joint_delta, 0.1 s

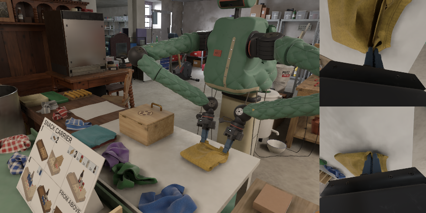R joints 84 6 -127 124 -145 70 49, 460 151 30, 38 20 -90, -92 6 -38, 4. L joints 70 70 -119 140 19 -62 4, 459 293 37, 42 -6 -91, -91 -5 -42, 4. Torso joints 786. Camera 1325 798 616, -60 -72 -35, -77 63 2

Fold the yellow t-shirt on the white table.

R500500502500503503503527 L500502500500500502499526
